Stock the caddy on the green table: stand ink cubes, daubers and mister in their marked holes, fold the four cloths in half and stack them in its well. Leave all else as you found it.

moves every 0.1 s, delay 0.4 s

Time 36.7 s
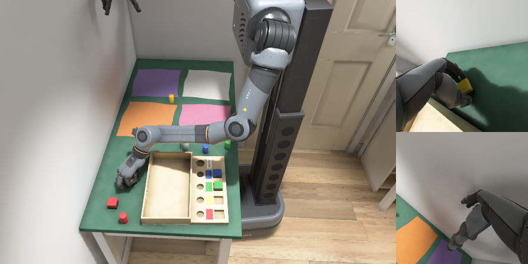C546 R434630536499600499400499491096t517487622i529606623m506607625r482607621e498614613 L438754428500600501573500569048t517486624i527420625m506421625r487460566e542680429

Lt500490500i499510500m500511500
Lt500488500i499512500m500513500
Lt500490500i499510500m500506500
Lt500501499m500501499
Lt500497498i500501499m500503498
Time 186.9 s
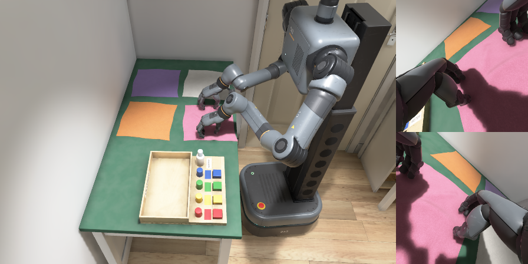C546 R521757540501600500400501505040t517518623i526575624m506574624r485576621e623720583 L520756497499600500600501496041t517482624i526425625m506425624r485425621e583695413

hold
hold
R500501500 L500501500
R500502500 L500502500
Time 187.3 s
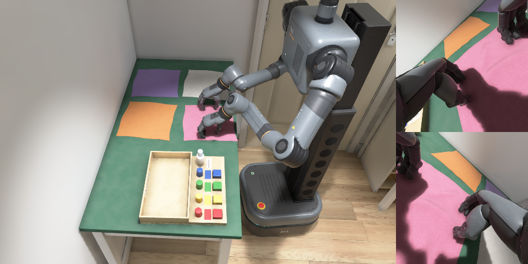C546 R522758540501600500400501505040t517518623i526575624m506575624r485576621e623720583 L520757497499600500600501496041t517482624i526425625m506425624r485425621e583695413

R500502500 L500503500
R500503500
L500504500t500499500
R500504500t499501500
R500503500 L500503500
hold
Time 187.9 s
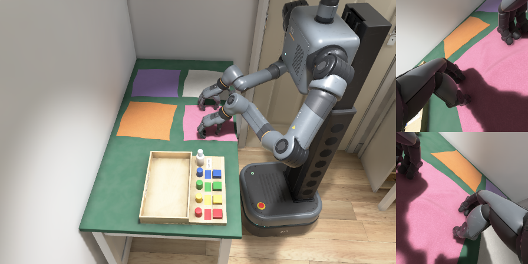C546 R522759540500600500400500505040t517518623i526575624m506575624r485576621e623720583 L520757497499600500600501496041t517482624i526425625m506425624r485425621e583696414

hold
Lt501499500
Rm500499501
Rt500502500i500498500m500498500r500497500 Lt501497500i500502500m500502500r500502500
Rt500508499i500496500r501494500 Lt501492499i500504500r501506500
Rt501517497i499491499m500496499 Lt501485497i499508499m500504499
Rt502522495i499489498m500494499r500496500 Lt502480496i499511498m500505499
Rt502519495i499489497m500492498r500497500 Lt501483496i499512498m500506499r500503500
Rt501510498i500493499m500492499r500496500 Lt501491498r500504500
